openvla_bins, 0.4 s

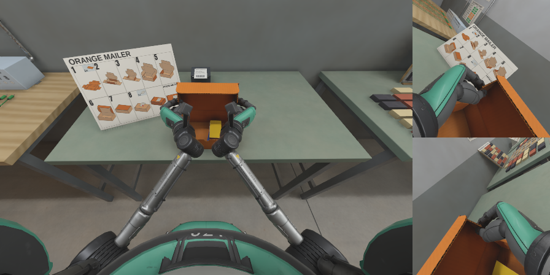R 117 -137 520, -18 -68 71, 98 -16 11, 0, tips 16 38 124, 20 51 126, 5 51 125, -13 49 123, -27 47 109. L -106 -136 524, 20 -66 72, 98 18 -10, 0, tips 15 -39 124, 20 -53 126, 6 -52 126, -12 -49 122, -28 -48 109. Base. Head 0 48. Camera 1338, 0 -61 -79

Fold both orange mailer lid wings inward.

129 159 134 144 128 129 0 130 128 127 128 128 128 128 128 128 128 130 129 128 128 128 127 160 134 144 128 127 0 128 128 128 128 129 128 128 127 128 128 128 128 129 128 128 128 128 128 128 128
